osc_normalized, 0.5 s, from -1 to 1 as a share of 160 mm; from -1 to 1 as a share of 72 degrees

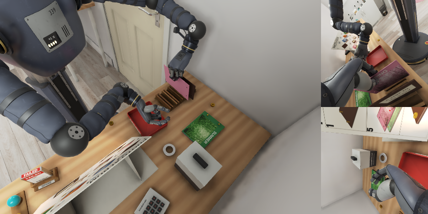R 532 22 142, 93 36 10, 31 -58 -75, 18, tips 15 31 124, 23 64 126, 6 63 125, -10 41 66, -21 39 59. L 495 229 165, 11 1 -99, 43 90 6, 0, tips 14 -41 124, 24 -52 126, 6 -53 125, -9 -40 60, -21 -40 54. Base. Camera 640 -339 743, -20 53 -82, 92 40 3

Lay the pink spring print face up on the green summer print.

[-0.264, -0.029, 0.222, -0.065, -0.183, -0.008, 0.62, 0.000, 0.000, 0.000, 0.000, 0.000, 0.000, 0.000, 0.000, 0.000, 0.000, 0.000, 0.000, 0.000, 0.000, 0.000, 0.185, -0.222, 0.372, 0.065, 0.073, 0.222, 1.00, 0.000, 0.000, 0.000, 0.000, 0.000, 0.000, 0.000, 0.000, 0.000, -0.003, -0.008, -0.014, -0.002, -0.004, -0.013, 0.000, 0.000, 0.000]
